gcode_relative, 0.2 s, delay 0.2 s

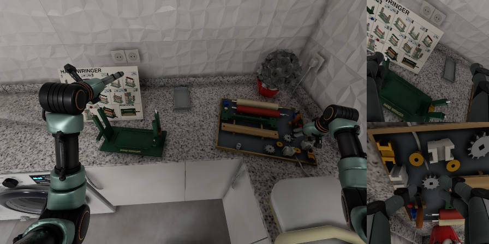R 597 -549 107, 28 -5 -96, 22 98 1, 33, tips 0 -25 145, 12 25 147, -12 24 146. L 634 282 386, 87 7 -49, 30 -87 39, 126, tips 0 75 145, 12 -74 147, -12 -74 147. Base. Head 0 49. Camera 135 -7 757, 66 0 -75, 0 -100 0

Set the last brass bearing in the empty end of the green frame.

T1 G91 G1 X0.1 Y0.9 Z0.5 A0.0 B0.0 C0.0 S32.8
T2 G91 G1 X-0.1 Y1.4 Z-0.3
M100 (base) 0.6 -3.6 -0.5
